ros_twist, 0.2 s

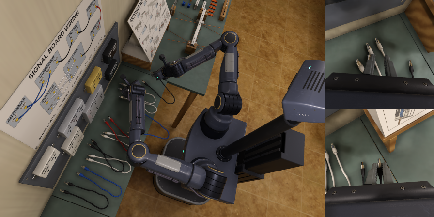R 490 -347 863, 56 -19 -80, -42 -91 -8, 13. L 602 -193 866, 40 -44 -81, -55 -82 17, 21. Base. Camera 371 384 1985, 0 -43 -91, -94 -31 15

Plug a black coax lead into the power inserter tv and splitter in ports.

right_twist: {linear: {x: 0.001, y: -0.107, z: -0.002}, angular: {x: 0.28, y: -0.15, z: -0.52}}
right_gripper: {position: 0.000}
left_twist: {linear: {x: -0.032, y: -0.128, z: 0.001}, angular: {x: 0.10, y: -0.09, z: 0.08}}
left_gripper: {position: 0.021}
cmd_vel: {linear: {x: 0.000, y: 0.000}, angular: {z: 0.00}}
